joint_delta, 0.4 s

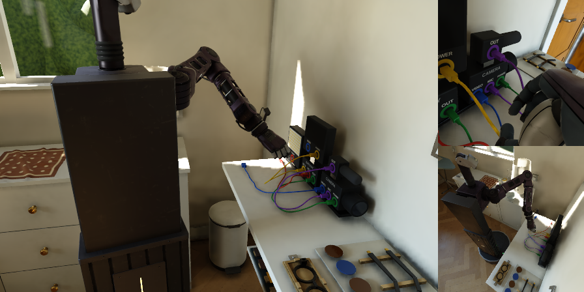R joints 104 31 119 132 -9 -22 -41, 37 -538 150, 4 -48 -88, -98 -19 6, 5, tips 14 27 90, 15 52 92, 5 37 62, -8 34 55, -18 33 50. Torso joints 744. Base. Camera -772 22 592, 86 -33 -39, -36 -93 1

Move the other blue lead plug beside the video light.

R408390583534554360462501t500500500i500500500m500500500r500500500l501500500 B500500500
